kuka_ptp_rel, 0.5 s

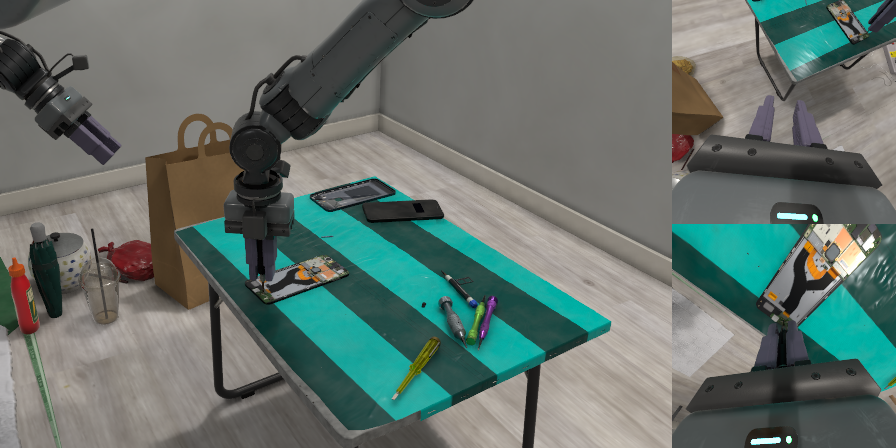R joints -32 78 -39 128 -25 -46 -81, 97 -338 48, 0 0 -100, 0 -100 0, 13. L joints 44 41 -87 113 -34 -16 -134, 319 -20 137, 2 -69 -72, -100 -4 0, 29. Torso joints 159. Base. Camera -843 -553 637, 88 10 -47, 11 -99 0

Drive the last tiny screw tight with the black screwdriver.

R: PTP_REL {A1 -4.63, A2 -1.10, A3 5.04, A4 0.09, A5 -0.25, A6 -0.17, A7 59.39}
R: GRIP(0.0)
L: PTP_REL {A1 0.00, A2 0.02, A3 0.00, A4 0.08, A5 -0.01, A6 -0.04, A7 0.05}
